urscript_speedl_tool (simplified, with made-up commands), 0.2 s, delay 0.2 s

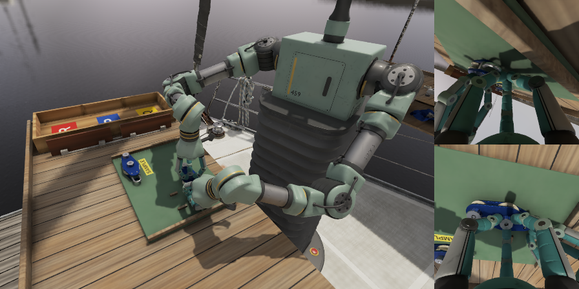R -66 554 620, 0 100 0, 21 0 -98, 18, tips 0 -17 146, 14 8 145, -15 9 146. L -58 573 541, -48 71 51, 6 61 -79, 0, tips 0 8 146, 6 -3 146, -7 -3 147. Base. Camera 1465, 3 57 82, 100 -5 0

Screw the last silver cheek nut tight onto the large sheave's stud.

right: speedl(in_tool([0.000, 0.000, 0.000, 0.00, 0.00, 0.00]), a=5)
right: rq_move(248)
right: set_thumb([0.000, -0.005, 0.005])
right: set_index([0.015, 0.010, 0.005])
right: set_middle([-0.010, 0.010, 0.005])
left: speedl(in_tool([0.000, 0.000, 0.000, 0.00, 0.00, 0.00]), a=5)
left: rq_move(255)
left: set_thumb([0.000, 0.000, 0.000])
left: set_index([0.000, 0.000, 0.000])
left: set_middle([0.000, 0.000, 0.000])
set_base([0.000, 0.000, 0.00])
